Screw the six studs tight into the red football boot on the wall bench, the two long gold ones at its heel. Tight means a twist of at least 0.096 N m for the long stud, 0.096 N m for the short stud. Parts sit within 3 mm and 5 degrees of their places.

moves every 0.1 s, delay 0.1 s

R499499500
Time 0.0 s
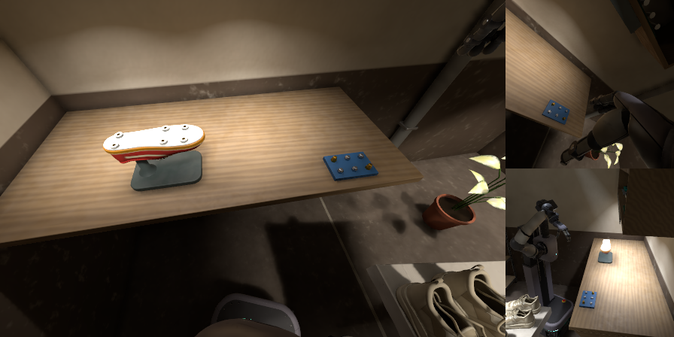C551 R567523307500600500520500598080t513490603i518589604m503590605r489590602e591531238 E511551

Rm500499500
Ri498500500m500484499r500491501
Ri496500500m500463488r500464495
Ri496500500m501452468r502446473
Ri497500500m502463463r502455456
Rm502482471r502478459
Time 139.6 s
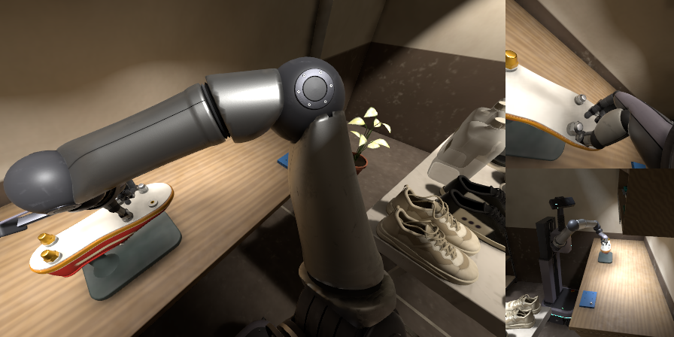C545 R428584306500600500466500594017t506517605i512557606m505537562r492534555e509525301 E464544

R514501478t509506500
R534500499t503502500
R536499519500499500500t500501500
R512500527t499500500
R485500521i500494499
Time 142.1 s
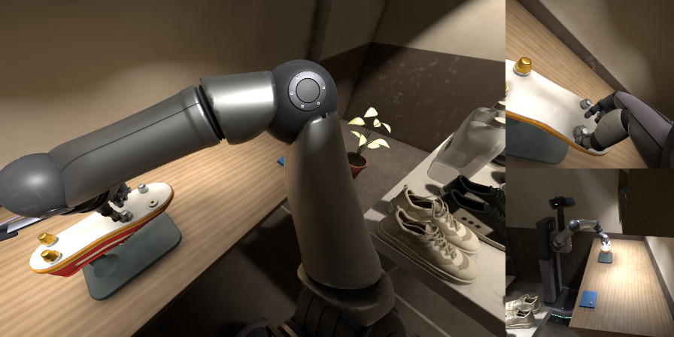C545 R427585304500600500460500592014t511520604i513556605m505537562r492534555e509525301 E464544

R520500504t502503500
hold
R508500502500499500500t499500500
hold
hold
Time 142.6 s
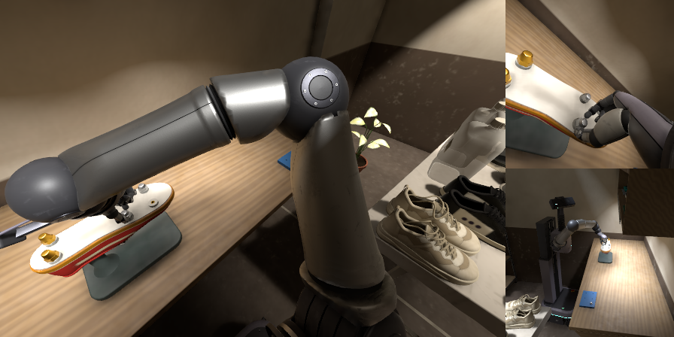C545 R432585305500600500460500592011t513523604i513556605m505537562r492534555e514525302 E464544

hold
hold
hold
R500499500
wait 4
R486500493
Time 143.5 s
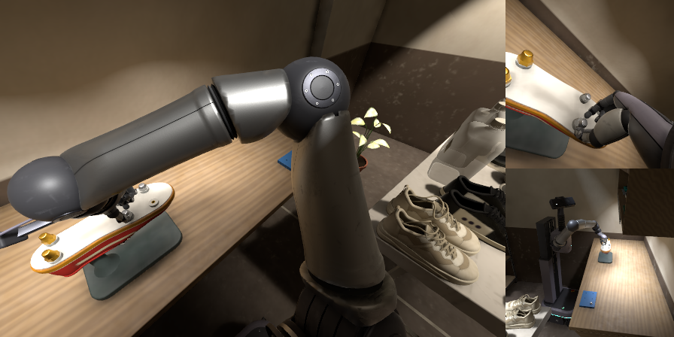C545 R432585305500600500460500592011t512522604i513556605m505537562r492534555e514525302 E464544

R477500486
R490500483
R514500487
R532500505500499500500
R534499523
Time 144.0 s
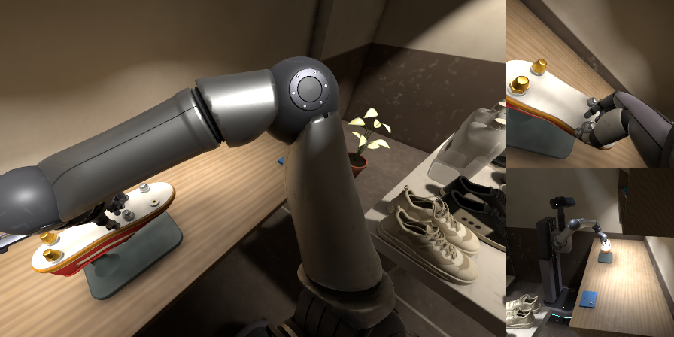C545 R432585301499600500459500591012t512522604i513558606m505537562r492534555e513524301 E464544

R510500528
R484500520500499500500
R465500497
R465500477
R490500470500499500500t505502500
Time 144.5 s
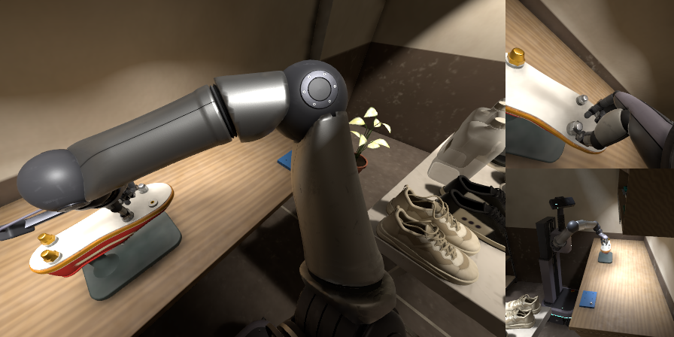C545 R429585306500600500458500591017t504517604i513556605m505537562r492534555e511526302 E464544

R515501478t510507500
R534500502500499500500t504503500
R534499522t501501500
R510500528
R483499519
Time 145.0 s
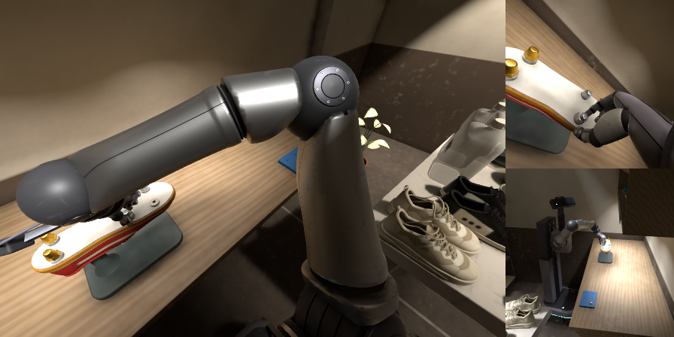C545 R436585306500600500457500591012t513523604i513557605m505537562r492534555e518526304 E464544

R465500496500499499500
R465500476
R490500470
R516501479t509506500
R534500502500499501500t502503500
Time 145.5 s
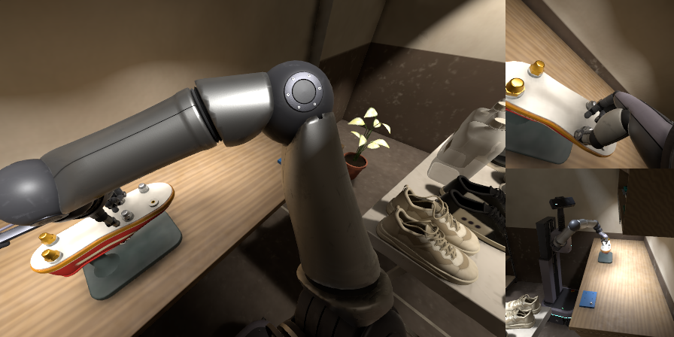C545 R429585301501600500457500590012t513522605i513556605m505537562r492534555e511525302 E464544

R534499522t500501500
R509500528t499500500
R483499519
R465500496
R466500475500499499500
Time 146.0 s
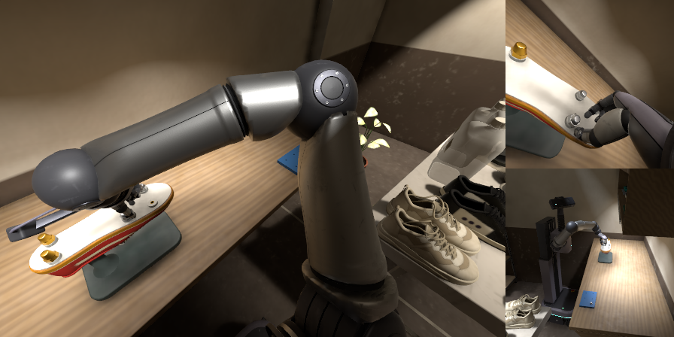C545 R431585308500600500456500590014t508520604i513556605m505537562r492534555e514527304 E464544

R490500470
R516501479501499500500t509506500
R534500503t503503500
R534499523t501501500
R509500528t499500500
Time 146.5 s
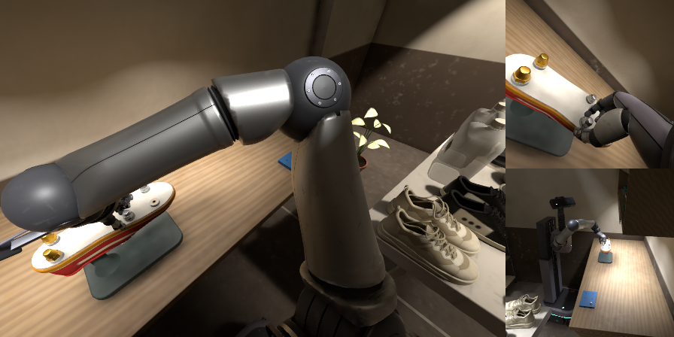C545 R435585303500600500455500589013t514523605i513561606m505537562r492534555e517525304 E464544

R483500519500499500500
R465500495
R466500475
R491500470500499500500
R517501479500499500500t509507500
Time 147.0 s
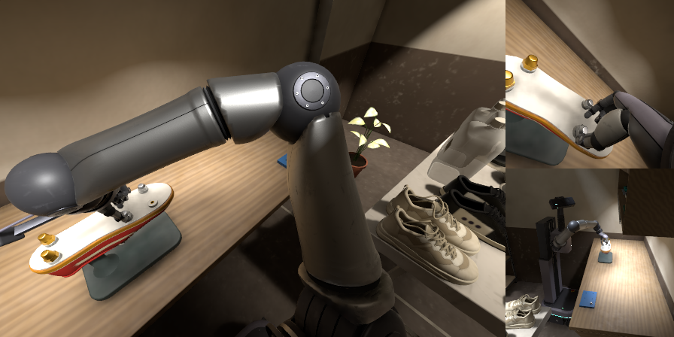C545 R427585303500600500454500589014t510520605i513556605m505537562r492534555e510526302 E464544

R533500504t503503500
R533499524t501501500
R508500528
R482499518500499500500
R465500494
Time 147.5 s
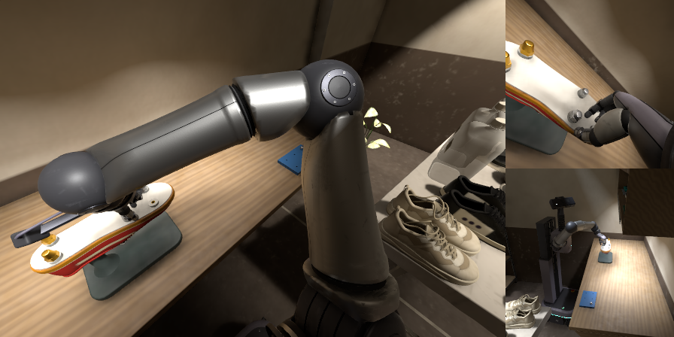C545 R434585307500600500453500588011t513523605i513557605m505537562r492534555e517527305 E464544

R467500474
R492500470
R517501480t509507499
R533500504500499500500t502502499
R533499524
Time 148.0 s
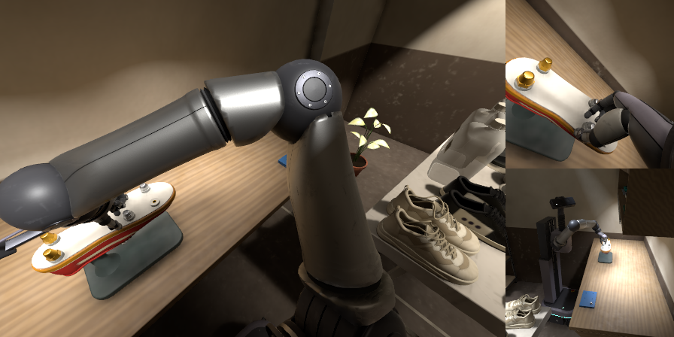C545 R432585301500600500452500588012t514523604i513558606m505537562r492534555e515525303 E464544

R508500528
R482500518500499500500
R465500494
R466501476
R488500479t505503501
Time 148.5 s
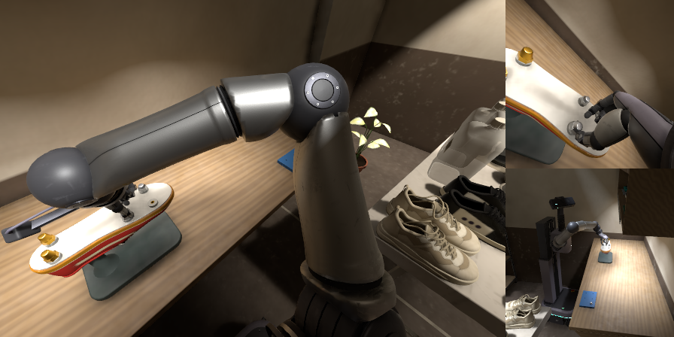C545 R428584306500600500451500587016t503518603i513556605m505537562r492534555e512527304 E464544

R509502493500499500500t511505501
R518500505t504503500
R517499507t501501500
R508499503t499500500
hold
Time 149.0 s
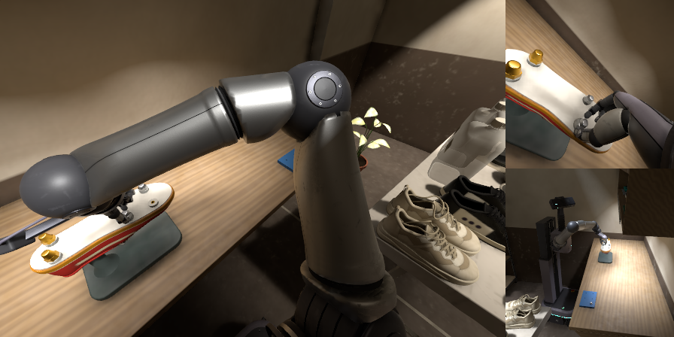C545 R432585305500600500450500587011t514523604i513556605m505537562r492534555e516527304 E464544

hold
hold
R500501500t500504500i500496500
Rt500505500
R499502499i500495500
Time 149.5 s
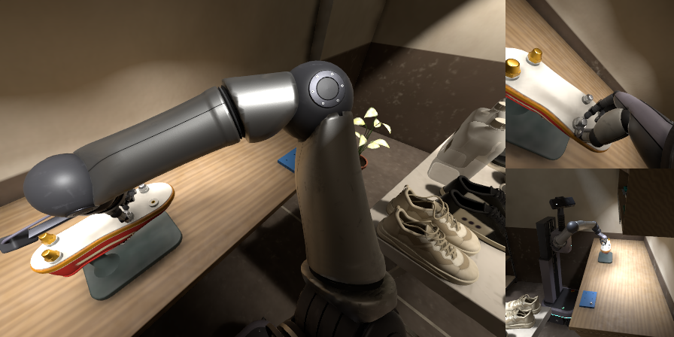C545 R432585305500600500450500587008t513524605i513554605m505537562r492534555e516527305 E464544

Rt500499500i501495500
R499501500i501495500
R499500500500503500500t501507498i501495498
R499500500500515500500t501519494i502486494m500500498r500500498
R500500499500529500500t503529489i504478489m500500497
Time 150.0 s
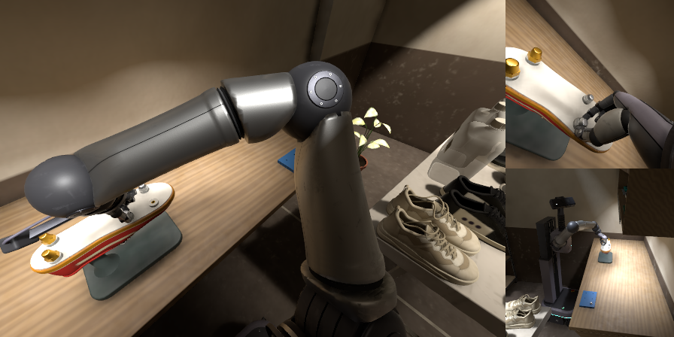C545 R432586305500600500453500588006t513525604i513550605m505537562r492534555e515526304 E464544

R499499499500541500500t503530487i504476488r500500497
R499499499500547500500m500500497
R500499500501550500500t506528487m500500497r500500498
R500499500501550500500t508528488i503477488r500500498
R500499500501547500500t511527488m500500497r500500498
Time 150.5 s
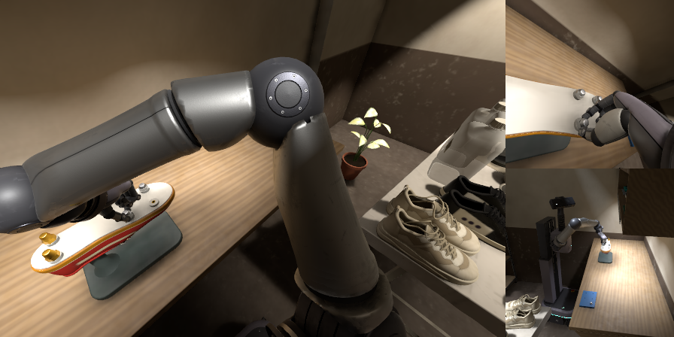C545 R432586305500600500510500599003t506527604i515549605m505537557r492534551e502524296 E464544

R500499499500542500500
R501499499500535500500t515527488i503478489m500500498r500500498
R501499499500528500500m500500498r500500498
R501499499500521500500t518527488m500500498
R501499498500516500500
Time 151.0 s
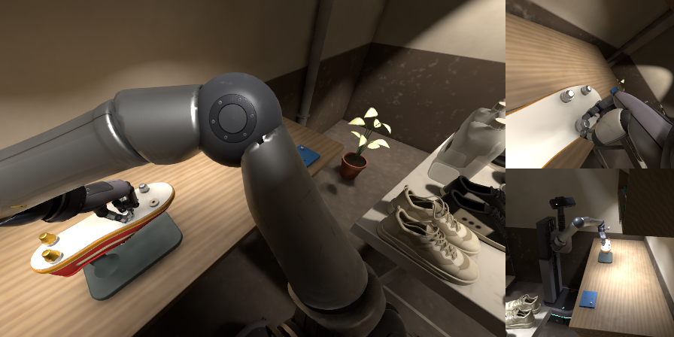C545 R432586305500600500553500585002t503528603i514548604m506537554r492534549e493526292 E464544

R501499498500513500500t519528487i503479490m500501499r500501499
R500499498500511500500
Rt520528487
hold
Rt521528487i502478489r499501499
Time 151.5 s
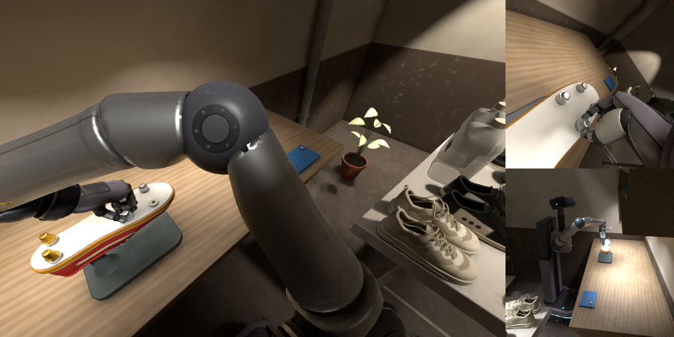C545 R432586305500600500564500577002t504528603i516549605m506538553r492535548e491527291 E464544

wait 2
R500498499t512515496i500487495
R500497499t499500500i500499500r501499501
Rt500498500i500501500
R501496498t501498500i501503500
R501493498t502497500i500504500e500496494
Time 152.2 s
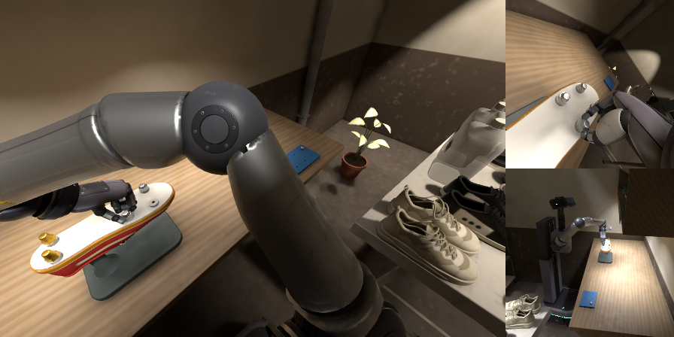C545 R432585305500600500564500577006t502526603i516551605m506538553r492535548e491527291 E464544

R502489500t504492500i500508500m500499502r500500502e502493491
R506482504t506492501i499510500m500499505r500499504e507488489
R513477511500501500500t507494501i498506500m500498506r500499505e515486494
R527479523t506498501m500499506r500499505
R541485535500502500500i498500500m500500505r500500504
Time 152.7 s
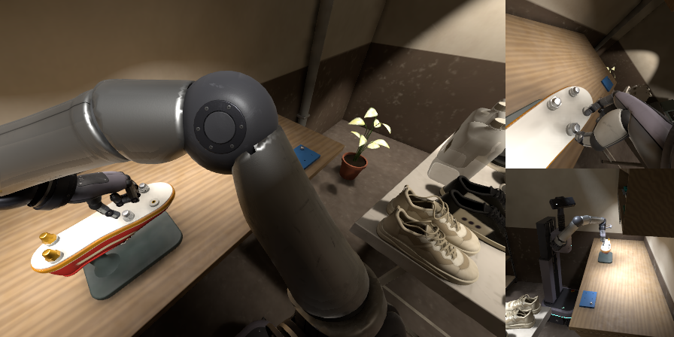C545 R435579308500600500565500576017t510518604i514560605m506536559r492534553e495523289 E464544

R552493543
R557499548t501500500
R558503549500502499500
R559506549
R558507549
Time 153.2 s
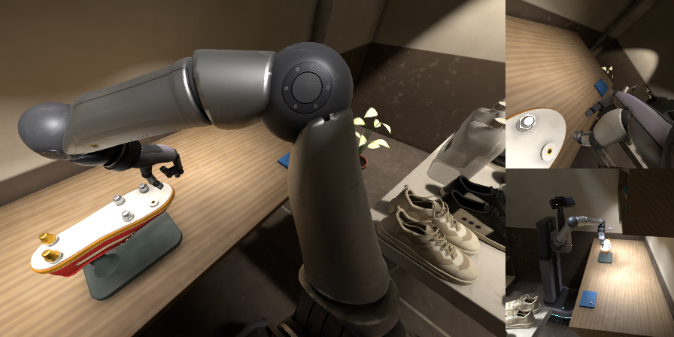C545 R456578325500600500566501575017t512518604i513560605m506536562r492534555e514521297 E464544

R559509548500502500500
R558510548
R558511548501502500500
R558512549
R558513548501502499500
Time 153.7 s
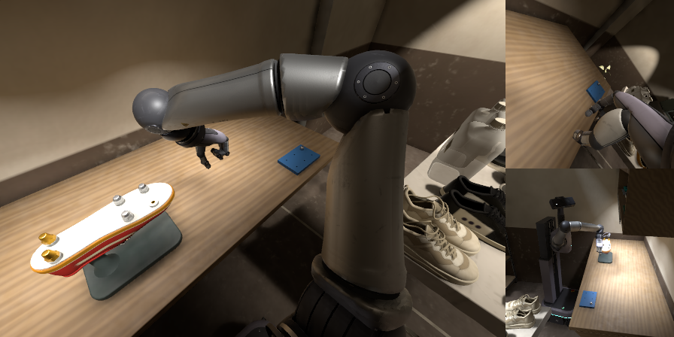C545 R479582344499600500568501573017t512518604i513560605m506537562r492534555e534525303 E464544

R558514548
R557514548500502499500
R557515548
R557515548500502500500
R557516548501502500500
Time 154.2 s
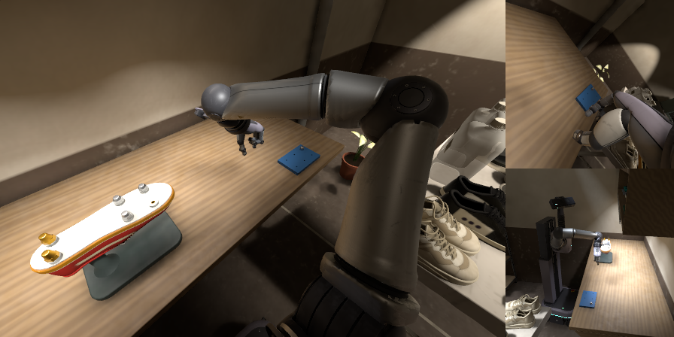C545 R501588363500600499570501572018t512518604i513560605m506537562r492534555e549533306 E464544

R557517548
R557519547501502499500e524527507
R557520547
R557522547500502499500
R556522547
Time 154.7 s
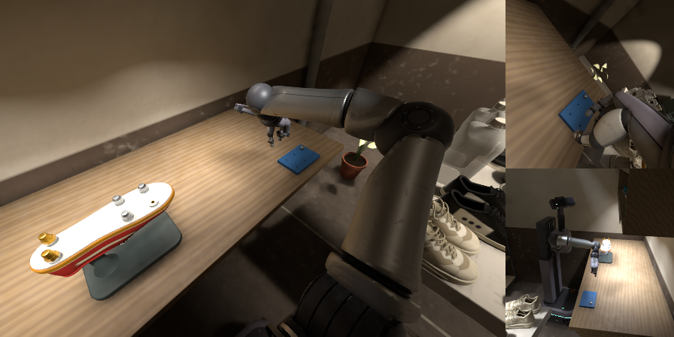C545 R523595381500600499571501570018t512518604i513560605m506537562r492534555e558542309 E464544

R556524547501502500500
R554526546
R552528543501502500500
R547529539
R538528532
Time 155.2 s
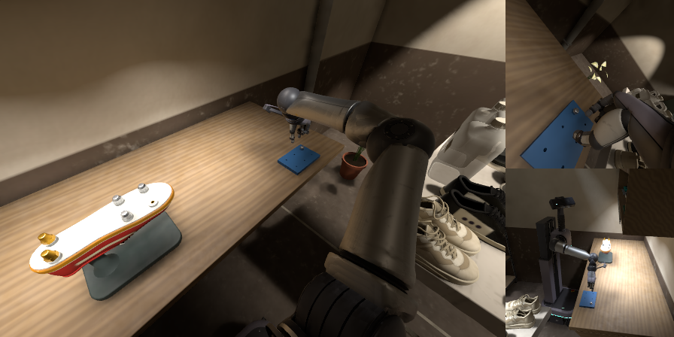C545 R544605398499600499573501569018t512518604i513560605m506537562r492534555e558551313 E464544

R529525525501501499500
R517517515
R508509508
hold
hold
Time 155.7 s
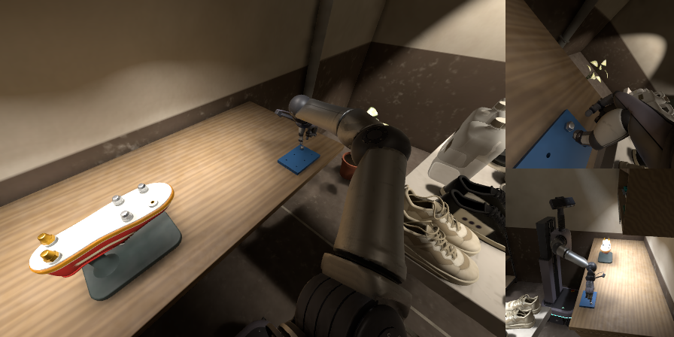C545 R552612405500600500573500568018t512518604i513560605m506537562r492534555e556555316 E464544

hold
hold
R499507499
R499515499
R499521499
R499522499
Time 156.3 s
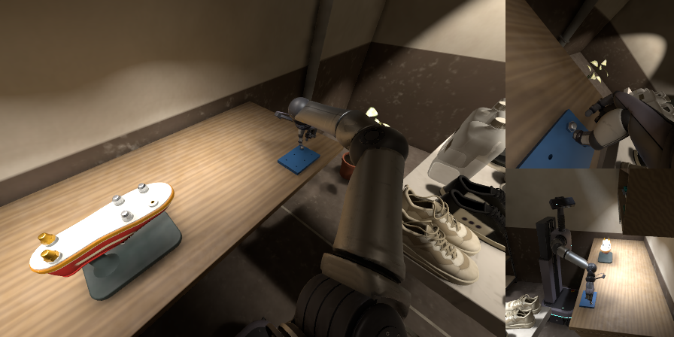C545 R552616405500600500573500568018t512518604i513560605m506537562r492534555e555556317 E464544

R499518499
R499515499
R499509499
hold
hold
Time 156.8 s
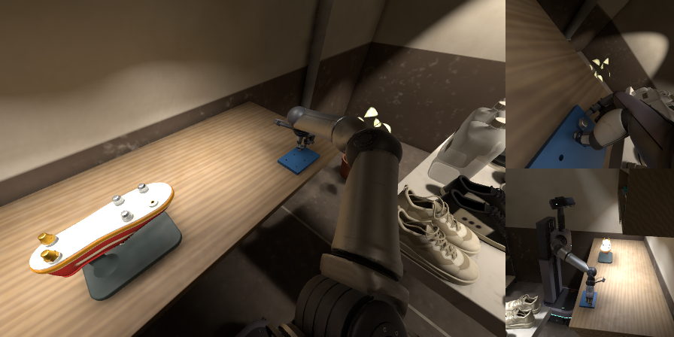C545 R551622405500600500573500568017t512518604i513560605m506537562r492534555e555558318 E464544

hold
Rt501504500i500497500
R500500499500501500500i500496500
Rt501504500
Rt500504500i500495500
Rt500504500i500495500
hold
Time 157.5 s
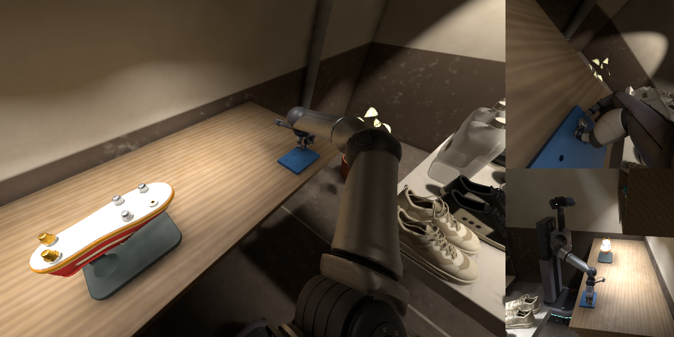C545 R551621405500600500574500567011t513523604i513557605m506537562r492534555e555558318 E464544

Rt500503500i500495500
Rt500499500i500494500
Rt500498500
Ri501493500
R499501499i501493500
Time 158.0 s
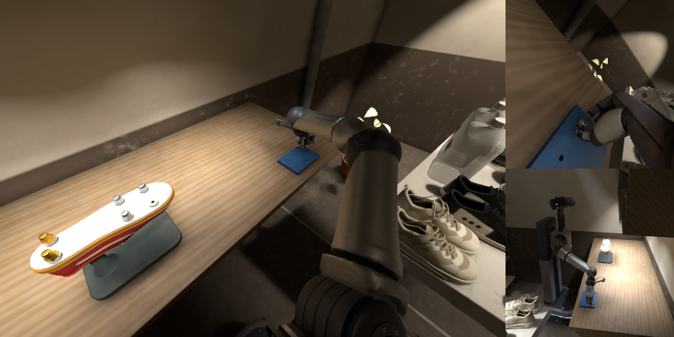C545 R552621405500600500574500567008t513523604i513552606m506537562r492534555e555558318 E464544

Ri501492499
Rt500503499i501495498
Rt501508499i502492497m500500499r500500499
R499501499500499501500t501513497i502489495m500500497r500500497
Rt501513497i502488496
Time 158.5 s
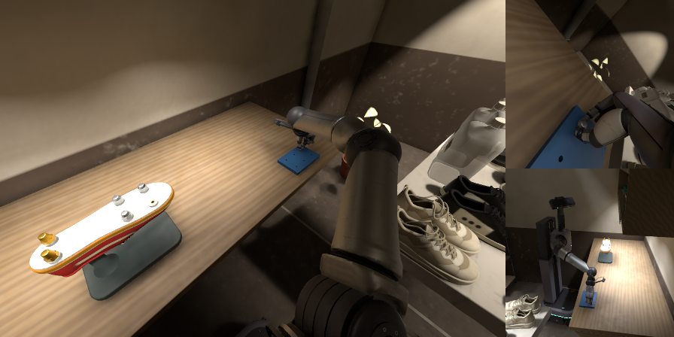C545 R551621405500600500574499567007t513523604i514548606m506537562r492534555e554558318 E464544

R499501499i502487495m500500497
Rt501512497m500500497r500500498
Rr500500498
Rm500500497r500500498
hold
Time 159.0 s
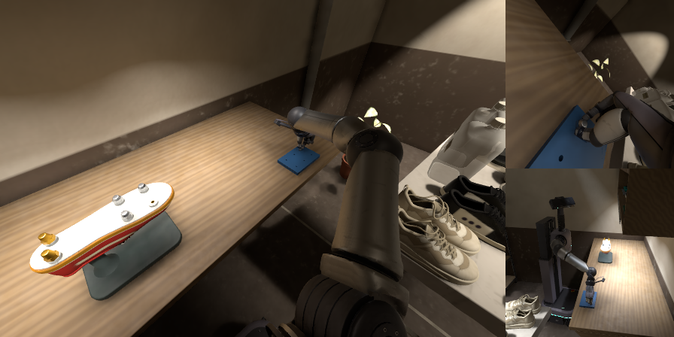C545 R551621405500600501573500568006t513524605i514548606m506537556r492534550e555558318 E464544

R499500499m500500498r500500498
R499495499i502488496m500500498
R498489498499499500500
R492481493500496500500m500501498r499501498
R484474485500492500500
R472470474500486500500
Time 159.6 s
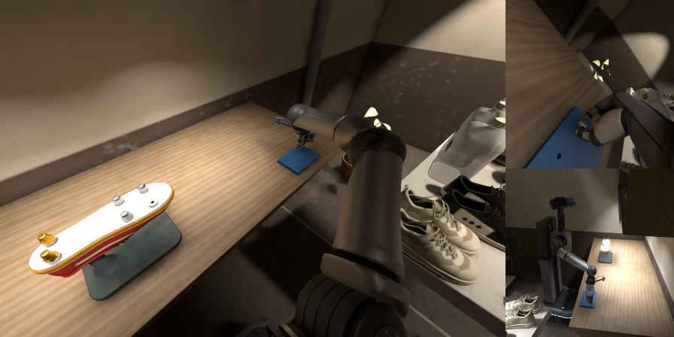C545 R550617403500600500571500570006t512524605i514548606m506538553r491535548e557556316 E464544

R461468465500482500500
R453468459500479500500
R448468455500478500500t502512496r500501500
R446470453500477500500
R445471453500477500500e517499487
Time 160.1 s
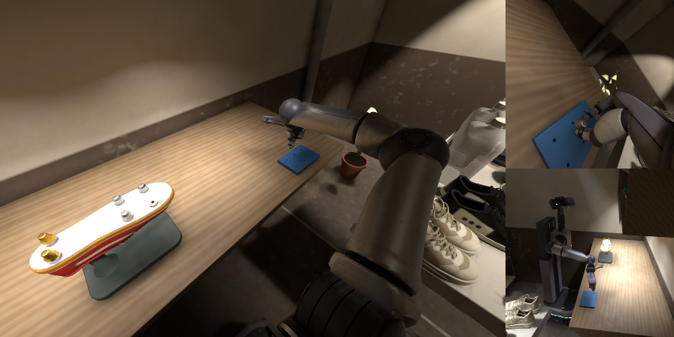C545 R533606389500600500551500586006t513524604i514548606m506538553r491536547e566552308 E464544

R445472452499477500500e514508493
R445473452499477500500e510514498
R445473452499477500500e506516502
R445474452500477500500e500508503
R445474452500477500500e494496503
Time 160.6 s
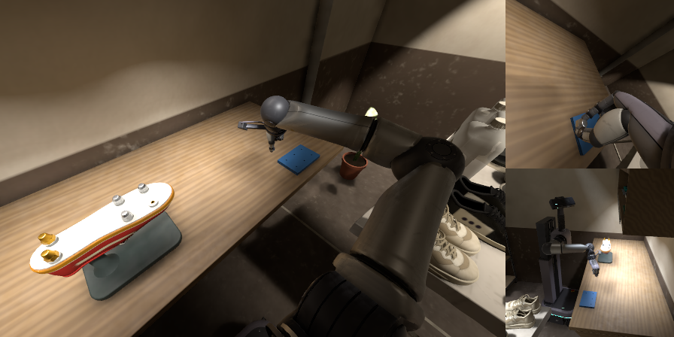C545 R511596372500600500523500597006t513524604i514548606m506538553r491536547e570555307 E464544

R445475452500477500500e490486502
R444476451500477500500
R443477451499477500500t503512497
R443478451499477500500
R443479451499477500500
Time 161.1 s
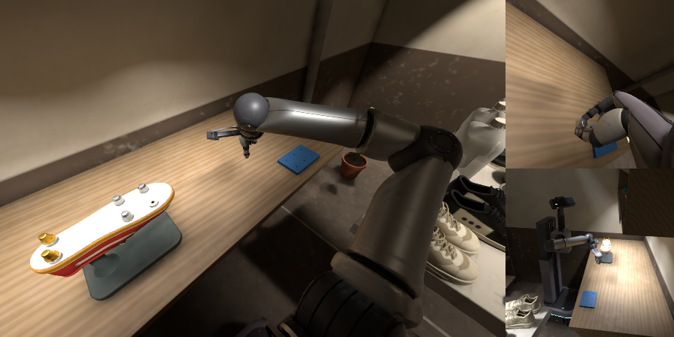C545 R490587354500600500492500600006t514524604i514548606m506538553r491536547e565547308 E464544

R443480451500477500500
R443481451500477500500
R443482450500477500500
R443483450499477500500
R443485450499477501500
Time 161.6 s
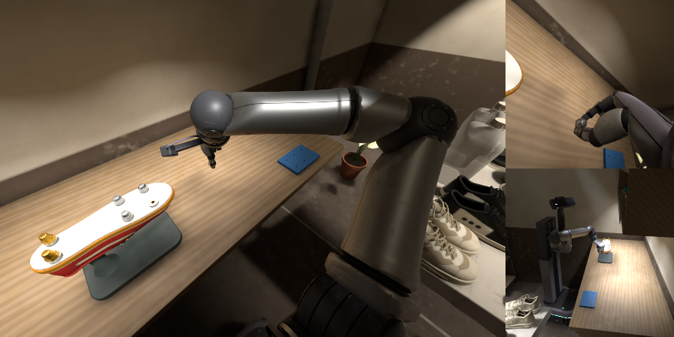C545 R468579336501600501463500593006t515524604i514548606m506538553r491536547e553536307 E464544

R443486450499477501500
R445490452500477501500
R448494455500478500500
R456501461500480500500
R465506469499483500500
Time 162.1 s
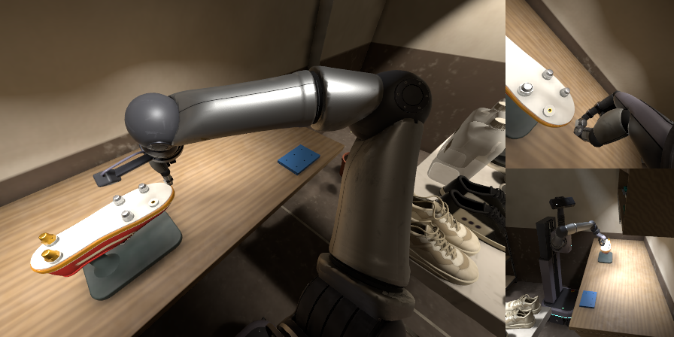C545 R448576319501600501437500578006t515524604i514548606m506538553r491536547e538529307 E464544

R477507480499489501500
R488504489
R495501495500497501500
hold
hold
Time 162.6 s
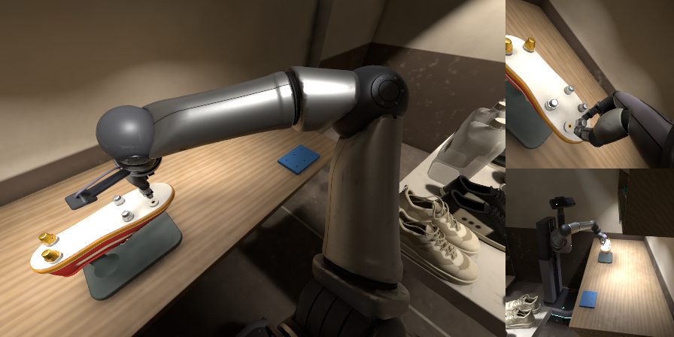C545 R442578314500600500430500571006t515524604i514548606m506538553r491536547e534529307 E464544

hold
R499507501
R499514502
R499518502
R499516501t500512497
R499512500
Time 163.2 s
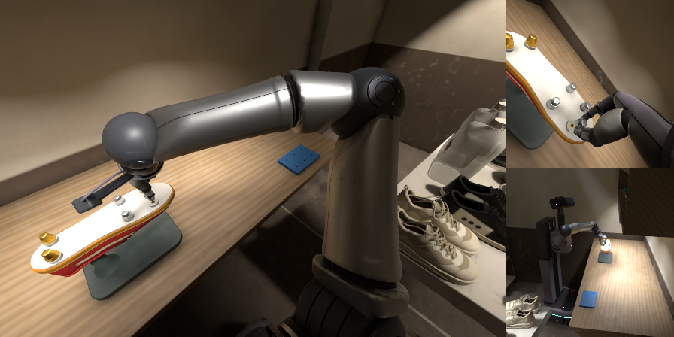C545 R442581314500600500430500571006t515524604i514548606m506538553r491536547e534530308 E464544

R499509499
R499506499
R499504499500504500500
R500502500500523500500
R500501500500544499500
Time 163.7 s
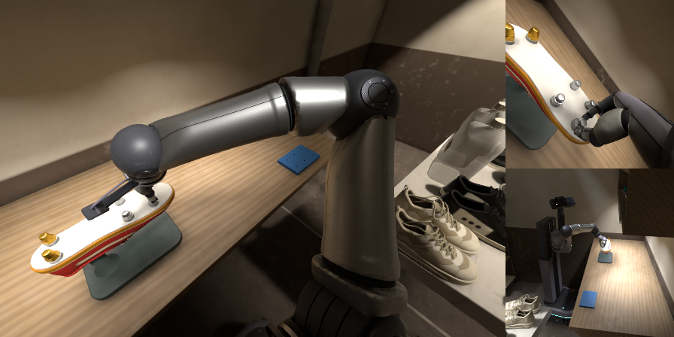C545 R442585314500600500431500572007t514524604i514548606m506538553r491536547e532529308 E464544

R499501500500562499500
R499501500501567499500
R499500500501552500500
R499500499501532500500
hold
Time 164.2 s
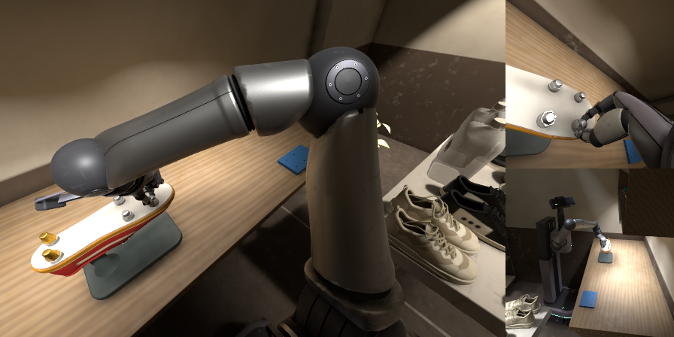C545 R442585315500600499495501600007t511523604i514548606m506538553r491536547e516522299 E464544

Rt505513497i501489496
hold
hold
R498500499t504510497i501492497
R498499497t501503499i500497499
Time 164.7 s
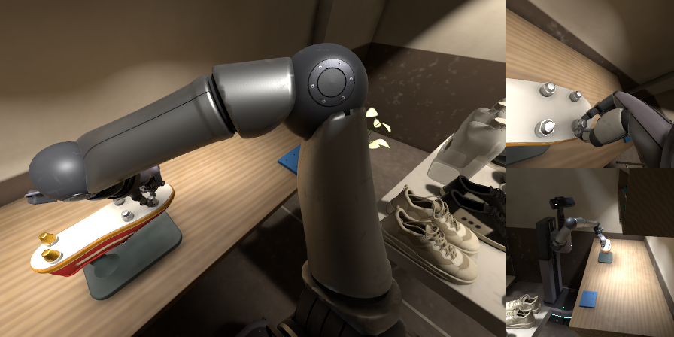C545 R442585314500600500503500600007t512523605i514548606m506538553r491536547e515521298 E464544

Rt499499500i500501500
Rt499498500i500502500
R497499498t500496500i500502500
R495499498t500495500i500503500
R483500499500499500500t501498500i500507499m500498503r500499504
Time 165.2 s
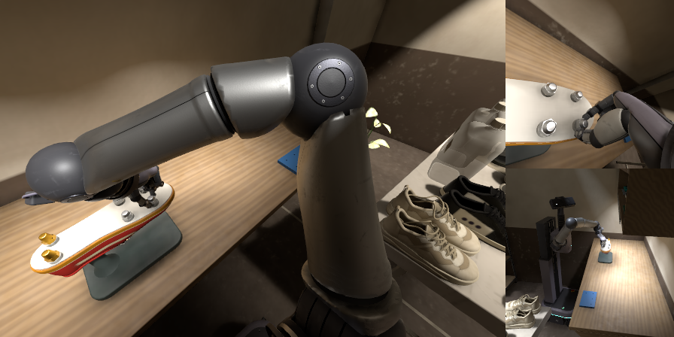C545 R442584314500600500503500600011t511521604i514551606m506538553r491536547e514521298 E464544

R475500497500497500500t501502500i499506499m500498504r500498505
R488500489501496500500i499504499m500499507r500498506
R511500483501495500500i499501500r500499504
R534499492m500501505r500500503
R541499508500496500500m500500502
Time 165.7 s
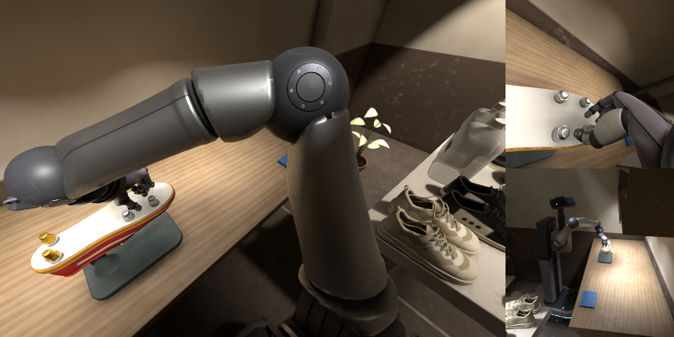C545 R439585311500600500499500600012t512521604i513557605m506536560r491534554e514521297 E464544

R520500522499496500500m500500502r500500502
R492500524499496500500i500495499
R467500509500496500500i500498500
R459501490500496499500i500499500
R480500476501495500500t506504500
